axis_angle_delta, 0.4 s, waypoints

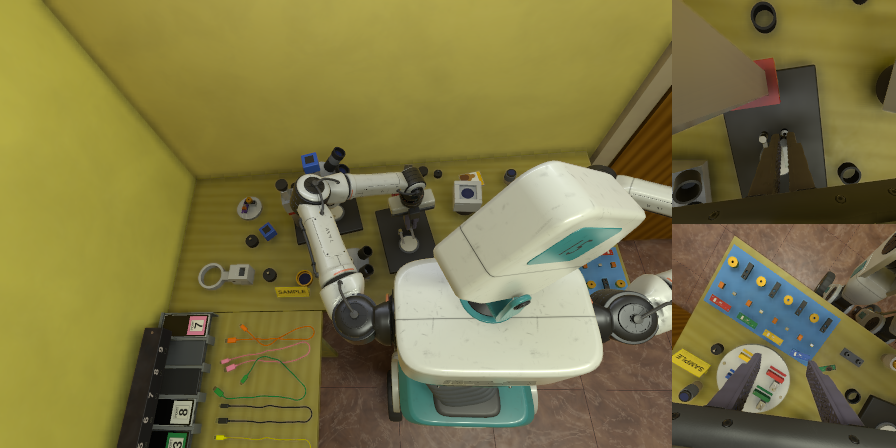R 339 -280 188, 0 0 -100, -43 90 0, 68. L 447 106 70, 0 0 -100, 19 -98 0, 10. Base. Camera -135 156 1240, 45 15 -88, 2 -99 -16

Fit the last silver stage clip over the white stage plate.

right position: 0.0 0.0 0.0; rotation: 0.41 0.00 -0.91 0.5
left position: 0.0 -0.1 -0.4; rotation: -0.02 -0.95 -0.31 0.3; gripper: 0.0
base: 0.0 0.0 0.0
